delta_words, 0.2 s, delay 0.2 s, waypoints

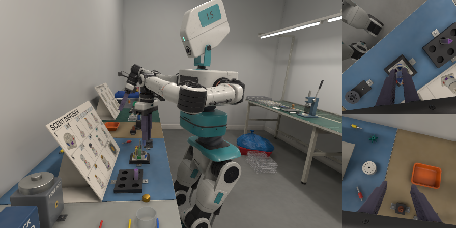R -307 270 1225, -38 92 -7, -18 0 98, 60. L -99 323 866, 0 100 0, -42 0 -91, 16. Base. Camera 449, 1 24 97, 100 -5 0

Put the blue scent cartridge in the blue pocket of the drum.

R right 0 cw 1 L left 4 down 29 away 1 tipaway 0 close 16 B500500500
